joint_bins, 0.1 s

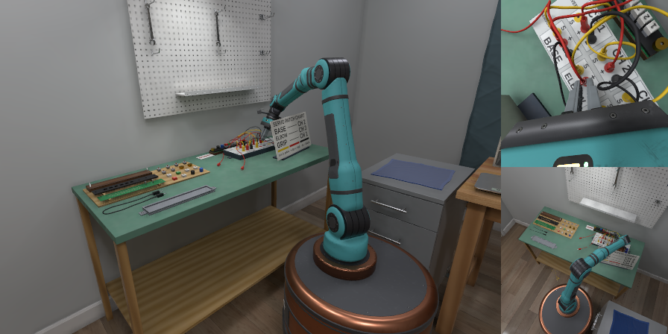R joints 25 14 100 30 72 74, 739 -202 827, 16 46 -87, 94 -35 -1, 10. Base. Camera -418 1000 1252, 68 -65 -34, -70 -72 -2

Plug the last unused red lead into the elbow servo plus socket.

128 128 128 128 128 128 16 128 128 128
